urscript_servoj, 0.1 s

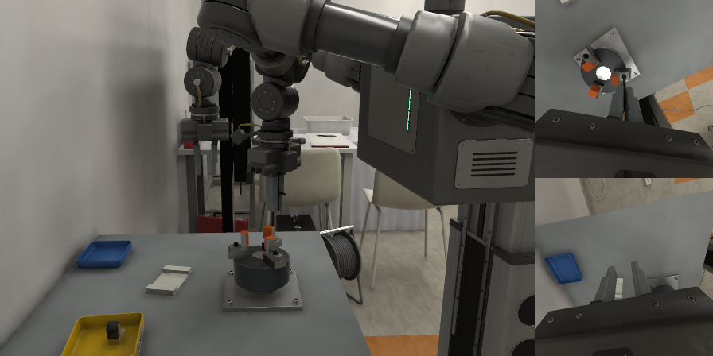R joints 118 43 -121 120 -71 12 -105, 460 -311 202, 0 0 -100, -100 3 0, 26. L joints 108 -18 -100 108 -70 11 167, 326 -98 174, 0 0 -100, -76 -65 0, 4. Torso joints 724. Base. Camera 460 784 457, -13 -96 -25, -99 13 0
servoj([2.0648, 0.7545, -2.1135, 2.0884, -1.2370, 0.2168, -1.8350]) # right
rq_move(194) # right
servoj([1.8784, -0.3124, -1.7496, 1.8875, -1.2185, 0.1882, 2.9222]) # left
rq_move(245) # left
set_torso([0.724])
set_base([0.000, 0.000, 0.0000])

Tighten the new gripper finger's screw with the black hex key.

servoj([1.8773, -0.3133, -1.7504, 1.8861, -1.2178, 0.1884, 2.9195]) # left
rq_move(255) # left
set_base([0.000, 0.000, 0.0002])
